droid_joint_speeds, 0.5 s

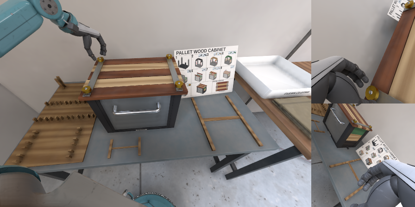R joints 117 94 -79 103 117 -86 -35, 398 -438 344, 0 -1 -100, 65 76 -1, 39, tips 15 20 124, 24 74 125, 6 74 126. L joints 99 73 -69 89 81 -73 12, 567 455 310, 0 1 -100, -100 7 0, 39, tips 16 -20 125, 23 -73 126, 6 -74 125. Torso joints 238. Base. Head 20 49. Camera 170 27 561, 62 23 -75, 35 -94 0

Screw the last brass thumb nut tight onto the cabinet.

[0.00, 0.00, 0.00, 0.00, 0.00, 0.00, 0.00, 0.60, 0.000, 0.000, 0.000, 0.000, 0.000, 0.000, 0.000, 0.000, 0.000, 0.25, 0.02, 0.18, 0.03, 0.07, -0.41, -0.01, 0.60, 0.000, 0.000, 0.000, 0.000, 0.000, 0.000, 0.000, 0.000, 0.000, 0.000, 0.000, 0.000, 0.000, 0.00, 0.00]
